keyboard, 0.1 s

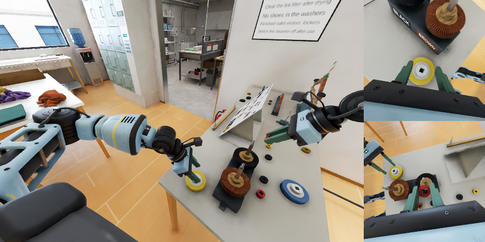R 311 302 308, -44 82 37, 63 -1 77, 27. L 61 458 271, 56 82 -6, -11 0 -99, 55. Base. Camera 1322, 0 60 80, 100 0 0

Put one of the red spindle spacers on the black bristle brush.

R> a6 f1 w4 x12
